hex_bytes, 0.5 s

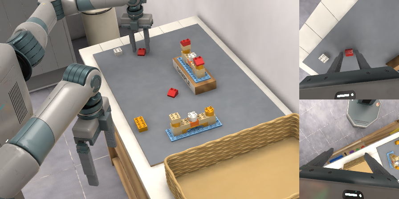R -234 892 915, 0 100 0, 27 0 96, 128. L -183 1156 1863, 0 100 0, 97 0 -25, 50. Base. Camera 1931, -8 61 79, 99 13 0

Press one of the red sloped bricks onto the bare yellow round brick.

8008008008008008000007F980C8287EB8057FFEB0800800800
